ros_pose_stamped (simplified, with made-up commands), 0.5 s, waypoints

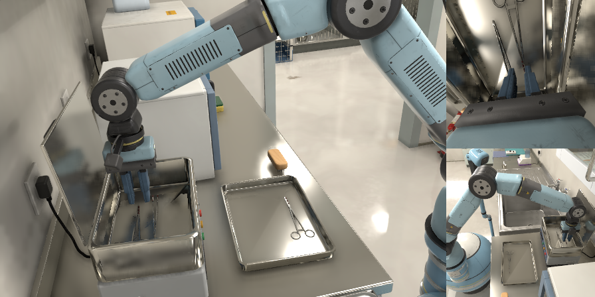R 262 733 151, 0 0 -100, 8 100 0, 20. Camera -457 665 623, 87 -14 -48, -20 -98 -7
pose: {position: {x: 0.2621, y: 0.7331, z: 0.1514}, orientation: {x: 0.038, y: 0.999, z: -0.002, w: 0.001}}
gripper: {position: 0.0203}

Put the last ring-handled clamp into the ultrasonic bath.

pose: {position: {x: 0.2804, y: 0.6543, z: 0.2308}, orientation: {x: 0.038, y: 0.999, z: -0.001, w: 0.001}}
